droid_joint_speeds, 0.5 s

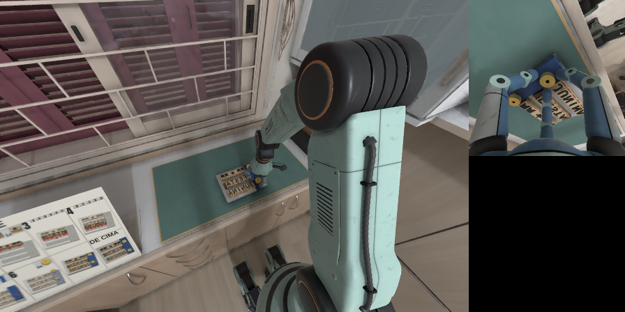R joints 12 18 121 5 30 -129, 372 -84 61, 0 1 -100, -39 92 0, 35, tips 0 -25 146, 22 13 147, -22 13 146. Torso joints 188. Base. Camera 49 179 685, 60 -26 -75, -40 -92 0

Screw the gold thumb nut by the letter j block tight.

[0.00, 0.01, 0.00, 0.00, -0.01, -1.15, 0.75, 0.000, 0.000, 0.000, 0.000, 0.000, 0.000, 0.000, 0.000, 0.000, 0.000, 0.000, 0.000, 0.000]
